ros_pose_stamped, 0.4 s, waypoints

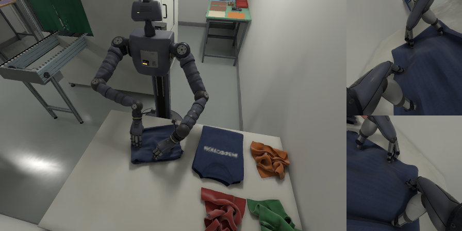R 570 50 841, 5 1 -100, 98 17 5, 96, tips 16 -10 123, 21 106 124, 4 107 126, -12 107 121, -28 102 103. L 634 220 843, 3 -5 -100, -51 86 -6, 94, tips 15 8 123, 21 -95 127, 4 -106 125, -12 -107 122, -28 -104 102. Base. Camera 1119 396 1767, -64 -15 -75, -22 98 -1
right_pose: {position: {x: 0.5698, y: 0.0499, z: 0.8415}, orientation: {x: 0.643, y: 0.766, z: 0.019, w: 0.014}}
right_gripper: {position: 0.0960}
right_thumb: {thumb_x: 0.0163, thumb_y: -0.0096, thumb_z: 0.1229}
right_index: {index_x: 0.0210, index_y: 0.1061, index_z: 0.1241}
right_middle: {middle_x: 0.0039, middle_y: 0.1066, middle_z: 0.1256}
right_ring: {ring_x: -0.0124, ring_y: 0.1070, ring_z: 0.1213}
right_little: {little_x: -0.0277, little_y: 0.1021, little_z: 0.1034}
left_pose: {position: {x: 0.6338, y: 0.2202, z: 0.8431}, orientation: {x: -0.262, y: 0.964, z: -0.028, w: 0.009}}
left_gripper: {position: 0.0942}
left_thumb: {thumb_x: 0.0152, thumb_y: 0.0084, thumb_z: 0.1230}
left_index: {index_x: 0.0205, index_y: -0.0951, index_z: 0.1272}
left_middle: {middle_x: 0.0041, middle_y: -0.1065, middle_z: 0.1254}
left_ring: {ring_x: -0.0121, ring_y: -0.1071, ring_z: 0.1217}
left_little: {little_x: -0.0277, little_y: -0.1039, little_z: 0.1024}
base: {forward: 0.0000, left: 0.0000, turn_left: 0.000}

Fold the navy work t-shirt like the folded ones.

right_pose: {position: {x: 0.5810, y: 0.0365, z: 0.8397}, orientation: {x: 0.581, y: 0.813, z: 0.024, w: 0.016}}
right_thumb: {thumb_x: 0.0144, thumb_y: -0.0079, thumb_z: 0.1229}
right_index: {index_x: 0.0210, index_y: 0.1060, index_z: 0.1242}
right_middle: {middle_x: 0.0039, middle_y: 0.1067, middle_z: 0.1258}
right_ring: {ring_x: -0.0124, ring_y: 0.1072, ring_z: 0.1213}
right_little: {little_x: -0.0277, little_y: 0.1042, little_z: 0.1025}
left_pose: {position: {x: 0.6156, y: 0.2162, z: 0.8414}, orientation: {x: -0.333, y: 0.942, z: -0.027, w: 0.008}}
left_gripper: {position: 0.0960}
left_thumb: {thumb_x: 0.0166, thumb_y: 0.0084, thumb_z: 0.1234}
left_index: {index_x: 0.0214, index_y: -0.1050, index_z: 0.1240}
left_middle: {middle_x: 0.0044, middle_y: -0.1066, middle_z: 0.1254}
left_ring: {ring_x: -0.0120, ring_y: -0.1072, ring_z: 0.1216}
left_little: {little_x: -0.0276, little_y: -0.1042, little_z: 0.1025}
